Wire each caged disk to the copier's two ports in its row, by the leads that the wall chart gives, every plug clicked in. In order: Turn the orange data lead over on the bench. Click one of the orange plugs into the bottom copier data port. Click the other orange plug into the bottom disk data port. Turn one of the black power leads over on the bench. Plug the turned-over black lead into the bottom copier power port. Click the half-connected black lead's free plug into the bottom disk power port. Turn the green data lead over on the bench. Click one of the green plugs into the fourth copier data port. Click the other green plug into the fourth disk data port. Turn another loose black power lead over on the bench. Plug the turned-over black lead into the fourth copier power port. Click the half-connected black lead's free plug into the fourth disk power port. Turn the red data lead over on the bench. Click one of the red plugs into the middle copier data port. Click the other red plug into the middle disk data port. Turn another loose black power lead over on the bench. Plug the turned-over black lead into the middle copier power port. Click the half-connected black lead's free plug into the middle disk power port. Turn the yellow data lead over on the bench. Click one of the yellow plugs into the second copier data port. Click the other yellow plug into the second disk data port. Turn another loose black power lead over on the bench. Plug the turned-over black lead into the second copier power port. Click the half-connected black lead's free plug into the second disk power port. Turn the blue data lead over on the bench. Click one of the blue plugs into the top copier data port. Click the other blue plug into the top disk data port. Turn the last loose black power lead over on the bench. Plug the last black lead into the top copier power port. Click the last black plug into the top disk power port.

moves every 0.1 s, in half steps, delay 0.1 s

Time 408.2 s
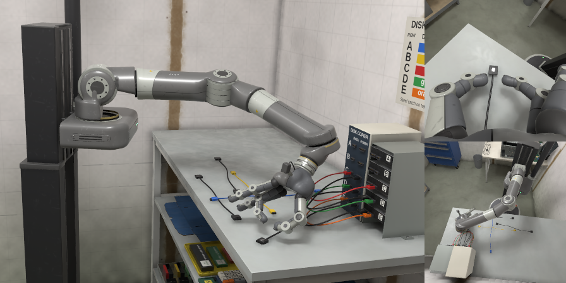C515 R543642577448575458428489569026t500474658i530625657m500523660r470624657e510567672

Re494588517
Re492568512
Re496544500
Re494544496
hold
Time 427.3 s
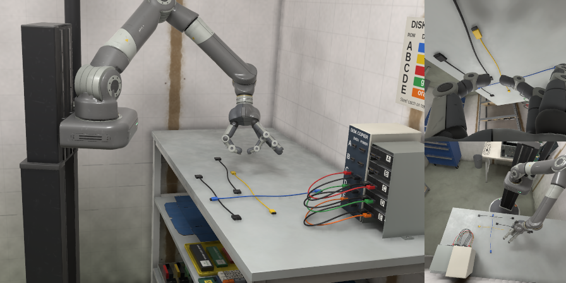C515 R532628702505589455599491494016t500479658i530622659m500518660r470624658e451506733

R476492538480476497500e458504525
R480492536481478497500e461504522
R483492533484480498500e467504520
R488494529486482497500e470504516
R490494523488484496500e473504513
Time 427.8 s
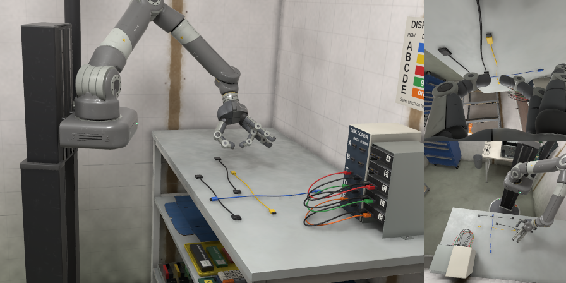C515 R528626711517581444598489515016t500479658i530622659m500518660r470624658e442507738

R491494521490486497500e478502511
R492494518493490499500e484502509
R496496512495492498500e487502505
R498498505
R498500501
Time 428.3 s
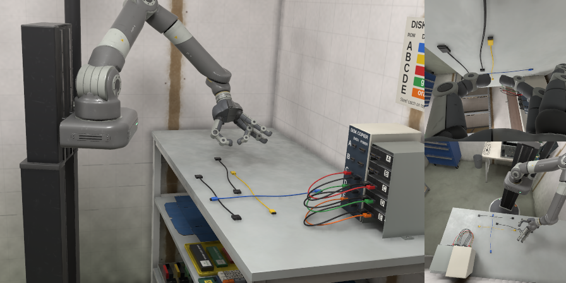C515 R526625716525576441596488526016t500479658i530622659m500518660r470624658e436507740

R500500500498500501500
hold
R498500501500500500500
hold
R500508500
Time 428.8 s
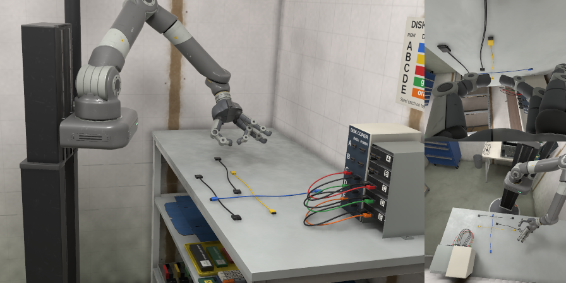C515 R526625716525576440596489526016t500479658i530622659m500518660r470624658e436507740

R502520499
R502536499
R500548500
R499554498
R500556500
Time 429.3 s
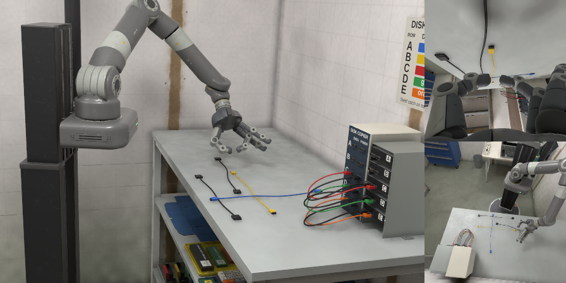C515 R526635716525576440596489526016t500479658i530622659m500518660r470624658e439514744

R500542500
R499528498
hold
R500504500
R500500500
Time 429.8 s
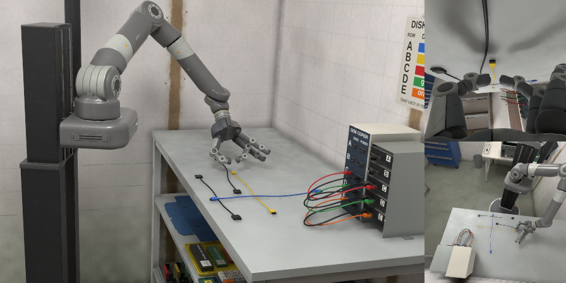C515 R526642716525576440596489526016t500479658i530622659m500518660r470624658e441519747

hold
hold
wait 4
R499510496
R498520494
R500528494
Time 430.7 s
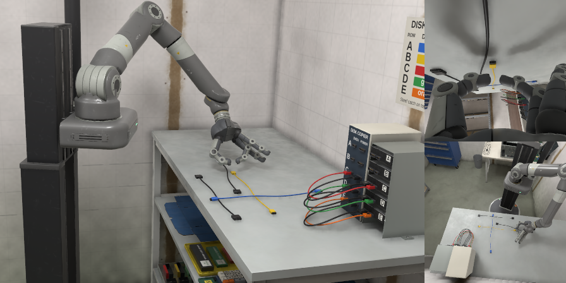C515 R526644715525576440596489526016t500479658i530622659m500518660r470624658e441519747

R500530496500498500500
R499526498
R499518498
R500508500
hold
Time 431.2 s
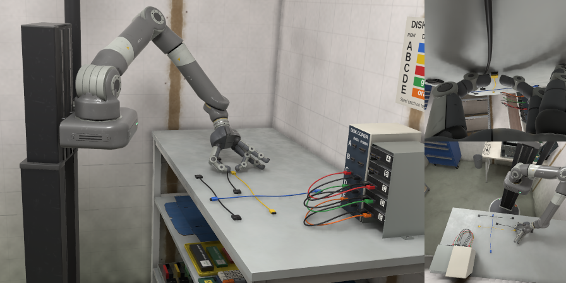C515 R526650714525576440596489526016t500480657i530622659m500518660r470624658e443524749

Rt500504501i500503497m500496500
Rt500505501m500495500
Rt500501501
Rt500498500i500503497m500495500
Rt500498500m500495500
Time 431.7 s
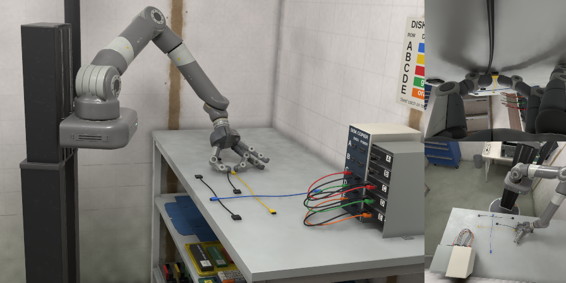C515 R526650714525576440596489527009t500482658i530621660m500514660r470624658e443523749

Rm500495500
Rt500501500i500503497m500498499
Rt500504500i500500499m500495497r500497502
Rt500505499i500495504m500494496r500492506
Ri500493506r500490508
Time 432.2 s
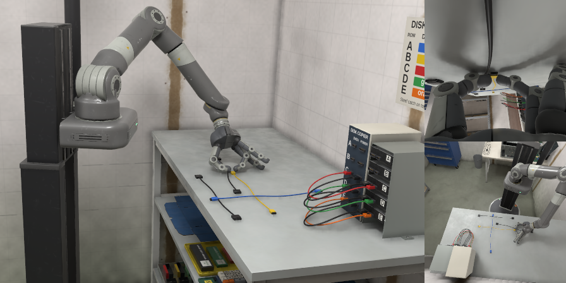C515 R526650714526576440596489527007t500481657i530618662m500512661r470618663e443523749

Ri500492506r500493505
Ri500492506r500497502
Rr500499501
R499502498
R499494498501502502500
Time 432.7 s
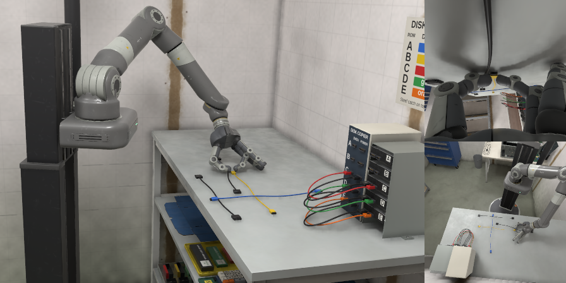C515 R526650714526576441596488527007t500481658i530615665m500512661r470608671e442523749

R499480498503506503500t500505498i500493505
R501454493508512503500
R506432487513518506500
R510414477517526506500
R513404469522532506500
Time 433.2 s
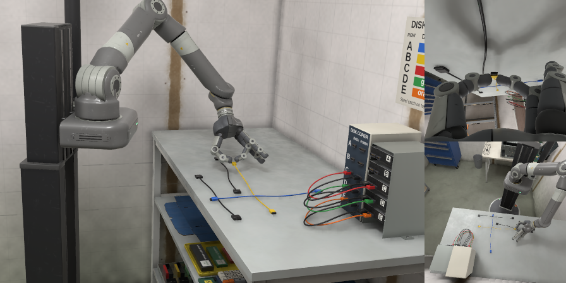C515 R526638713518581445598489515007t500481658i530609670m500512661r470609670e444514742

R512400465526534505500
R512398461527536502500i500499501r500499500
R512398461526536500500
R513398462525534498500r500499501
R512398461525534498500r500495503
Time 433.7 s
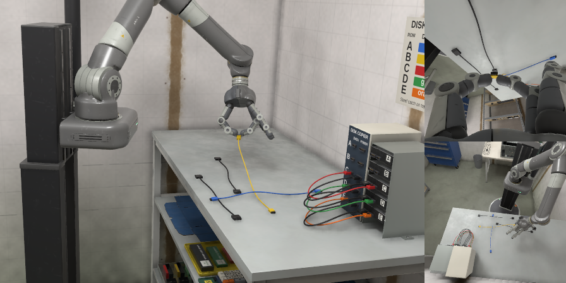C515 R530608702501594466597491477007t500481658i530607671m500512661r470608670e446489714

R510400461526536496500e480456430
R510400461526536494500r500498501
R509400464525534492500r500498501
R510400459522534491500
R512406454522534489500
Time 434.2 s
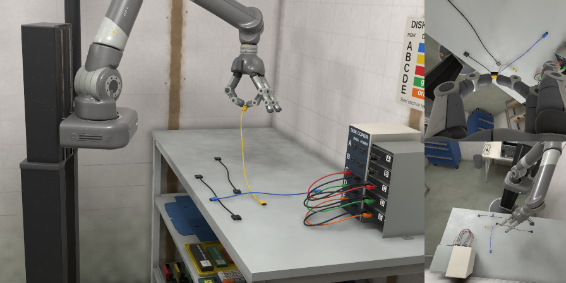C515 R532583693500599488585494448007t500481658i530606672m500512661r470603673e441480698

R516418444523534487500
R519432430522534485500r500498501
R520444416519534484500
R520454412519534482500
R521462414516534481500
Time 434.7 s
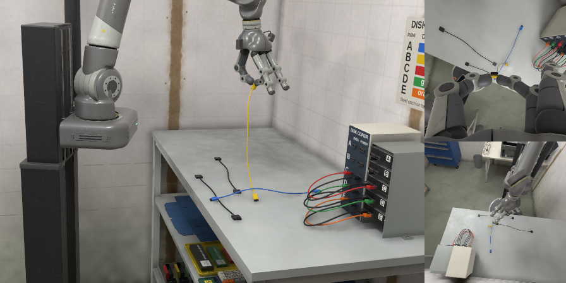C515 R538561672516598508560497420007t500481658i530606672m500512661r470601674e431473677

R521466418516534481500
R517462430515536479500
R512458445513534478500
R508448460508530477500
R507442474507526480500
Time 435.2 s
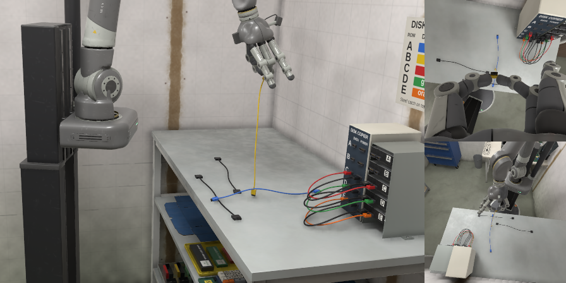C515 R543550655538592512531499405007t500481658i530606672m500512661r470601674e420471663

R505440481505518485500
R505442481503510492500e478502472
R505456485501504497500
R505472491
R503486497
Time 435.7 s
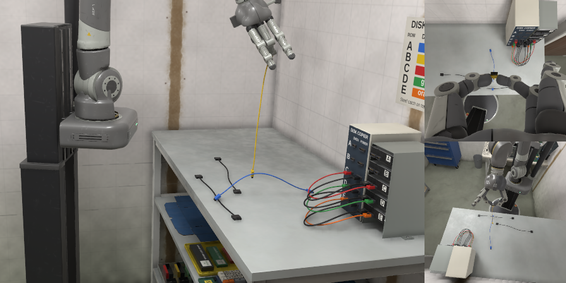C515 R544536650546588510522500402007t500481658i530606672m500512661r470600674e415471657

R500494500
hold
hold
hold
hold
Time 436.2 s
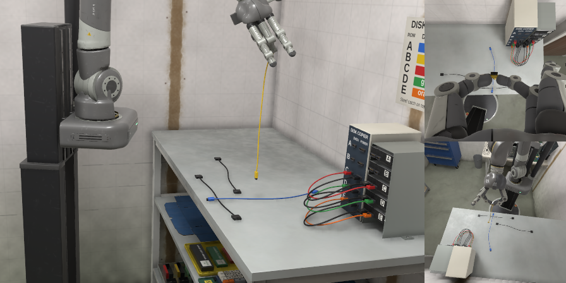C515 R544536650546588510522500402007t500481658i530606672m500512661r470600674e415471657

hold
hold
hold
hold
hold
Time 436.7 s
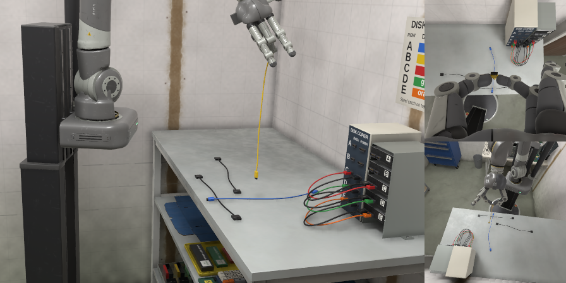C515 R544536650546588510522500402007t500481658i530606672m500512661r470600674e415471657

hold
hold
hold
hold
hold
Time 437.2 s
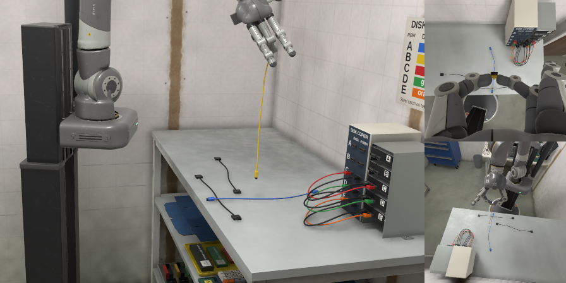C515 R544536650546588510522500402007t500481658i530606672m500512661r470600674e415471657

hold
hold
hold
hold
hold
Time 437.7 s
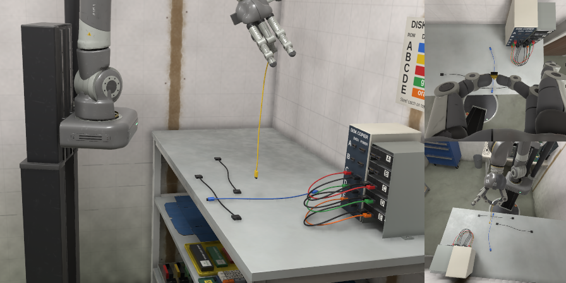C515 R544536650546588510522500402007t500481658i530606672m500512661r470600674e415471657

hold
R500500494500508500500
R501500487500516500500
R502504478500526500500
R503506471500536500500
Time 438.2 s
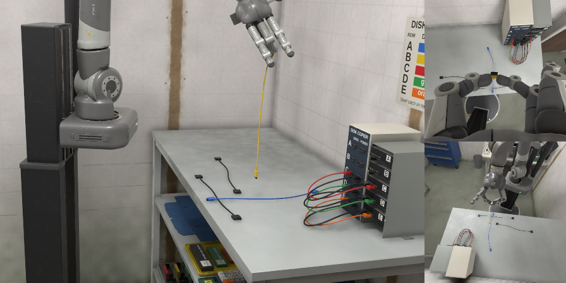C515 R544536647546588505510500400007t500481658i530606672m500512661r470600674e414471657

R503508460499542498500
R502510452497544499500
R503512438498544501500
R506514429500544500500
R508516417500544500500
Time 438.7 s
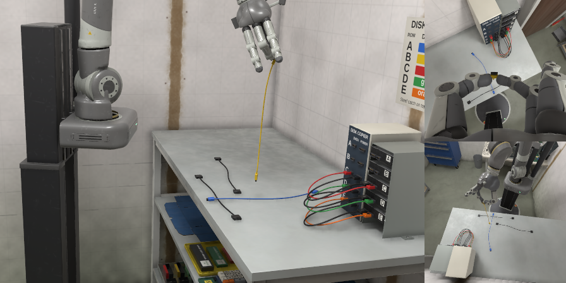C515 R545539632544588486468500405007t500481658i530606672m500512661r470600674e418471662

R505518405498546501500
R507520400498546501500
R509520399499544498500
R508520402497544499500e581518541
R505518405498544501500
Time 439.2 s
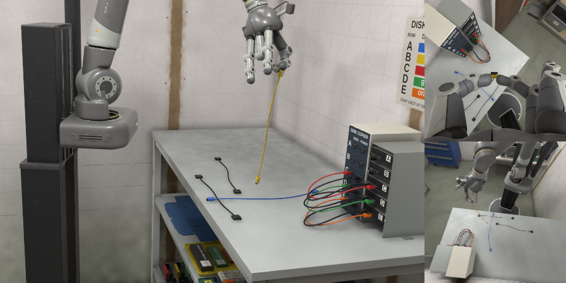C515 R547545604534589468431500427007t500481658i530606672m500512661r470600674e437474673

R508516417498544501500
R508514423497544499500
R506512435497544499500
R503510449499544498500
R504510462500542500500
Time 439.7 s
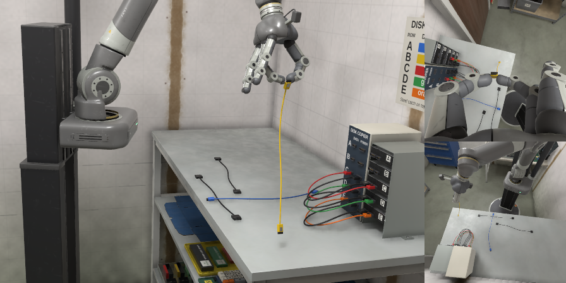C515 R548548584518589457407500463007t500481658i530606672m500512661r470600674e460483677

R502510473498538501500
R500506485497522499500
hold
hold
R500500500
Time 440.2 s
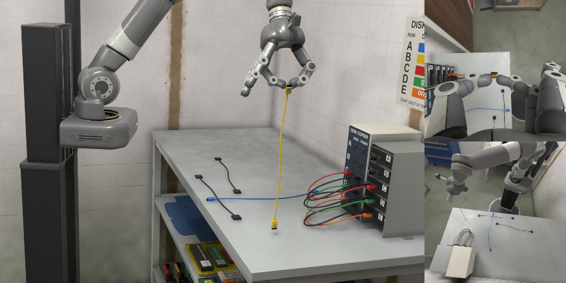C515 R548550580510588454402501480007t500481658i530606672m500512661r470600674e467488678

hold
hold
R491512515500504500500
R481526533500510500500t500504498i500503498m500495497
R477532555498508501500i500505497r500502499
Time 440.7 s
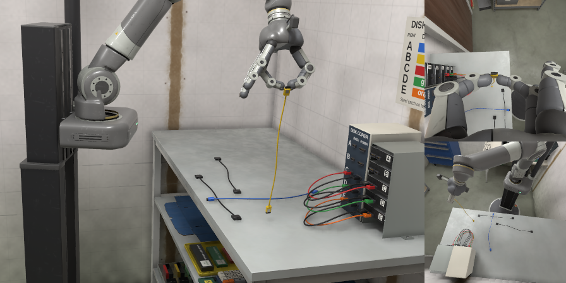C515 R546553584508588454401501483007t500481658i530606672m500512661r470600674e466488681

R473534567496504501500t500503499i500507495m500496498r500504497
R471532577494504500500i500507495r500506496e455484548
R473530582489508500500t500502499i500506495m500497498r500507495e456490557
R477534587486510502500r500508495
R481540592484512502500i500503498r500507496
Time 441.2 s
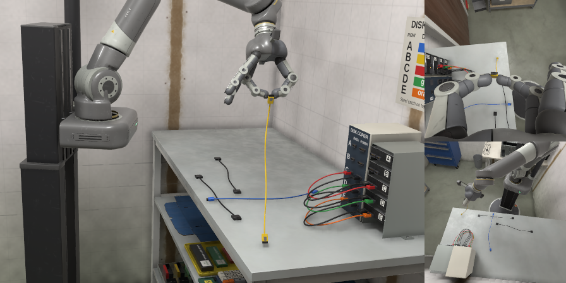C515 R539561602506585448401500488007t500481658i530614666m500512661r470607670e456484692

R485546590482512503500i500500499m500497499r500506496
R488550587481512501500r500504497
R493560585481512501500i500502498r500503498
R498568581482512503500i500507494r500503498
R500576575483512505500
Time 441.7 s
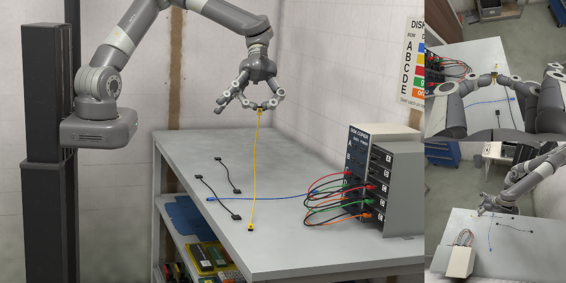C515 R536577629499573432400499501007t500482658i530613667m500512661r470616664e454500723

R502578570484512502500i500507494r500501499e521578569
R501554545490508502500
R500520515
hold
hold
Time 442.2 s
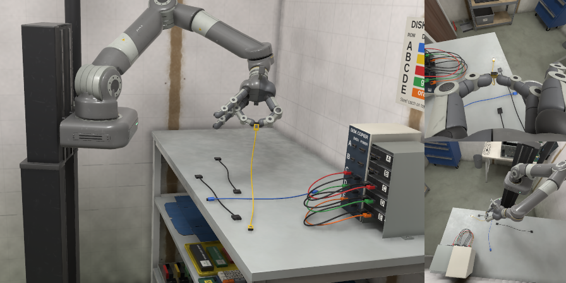C515 R536588639493567426400497507007t500482658i530614666m500512661r470617663e457511733

R501500502500500500500
R501502504
R501520519496504501500e506542530
R504544542490506502500e511590558
R508560557486508503500e511610565
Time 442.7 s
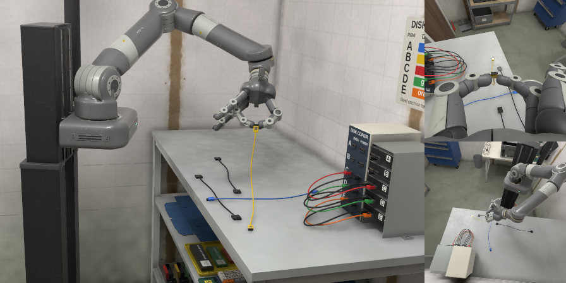C515 R536593643491565424400497509007t500482658i530614666m500512661r470617663e458521739

R509566559486508503500
R509572555486510503500
R511578560486510503500
R515584563484510504500
R514584561484510504500
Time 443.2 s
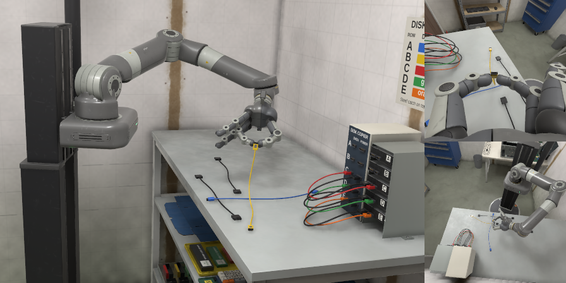C515 R539611658483554418402496518007t500482658i530614666m500512661r470617663e462542748

R514584557484510504500
R514578557485510506500
R515572552487510505500
R515564548491508504500e521586483
R514554544494506502500e515592483
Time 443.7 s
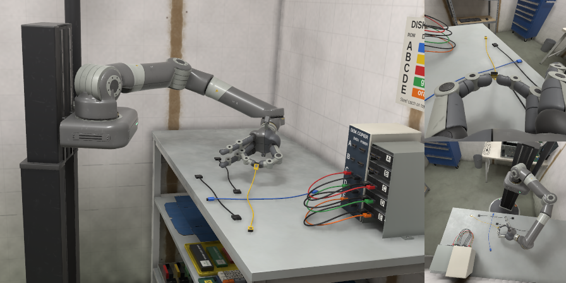C515 R543634675472539413404495529007t500482658i530615666m500512661r470617663e470573746

R512546540496504501500e512582482
R511536532e508556484
R507522523
R504510516500500500500t500501499i500503498m500499499
Rt500499500i500501500m500499500
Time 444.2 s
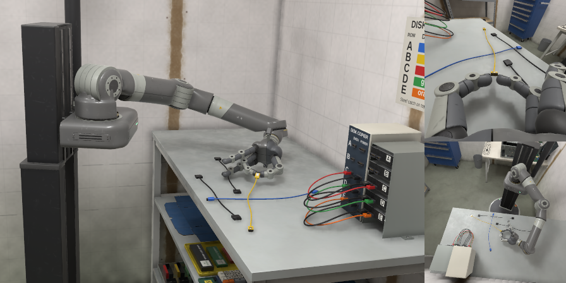C515 R545643684470537412405495531007t500482658i530615665m500512661r470617663e472587743

Rt500498500m500502500
R500498500t500497500m500503500
Rt500498500i500502499m500505500r500502499
Rt500501500i500506495r500505496
R502500506i500507494m500502499r500505496
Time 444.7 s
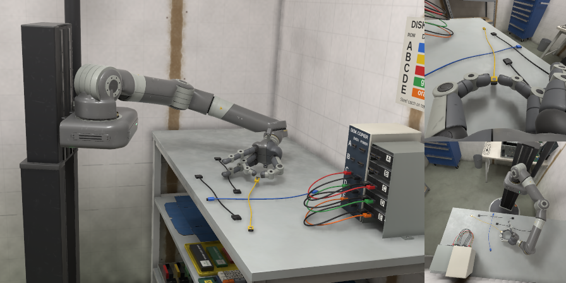C515 R545643684470537412405495531013t500479658i530616664m500516661r470619662e472587743

R507500517i500507494r500504497
R510492526r500505496
R511478532
R509466529t500498499i500502499m500502500
R508460520r500501499
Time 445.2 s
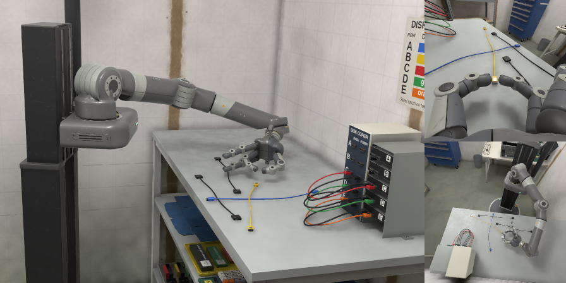C515 R547639691470537412405495531013t500481658i530624657m500517660r470623658e474584741

R504468511t500498500m500502500r500502498
R501484504
R500496500
hold
hold
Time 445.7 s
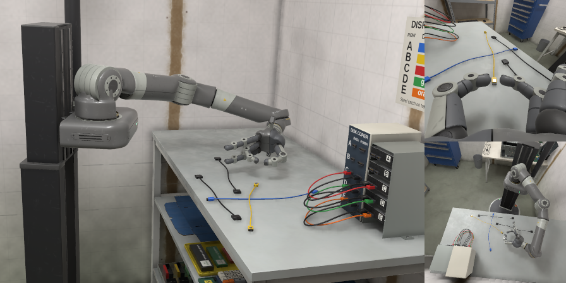C515 R548634692470537412405495531017t500479658i530624658m500519660r470623659e475582742

hold
R499500498508500499500
R499500496516500496500
R498500494527502491500
R497502493537502489500
R496500489547502488500
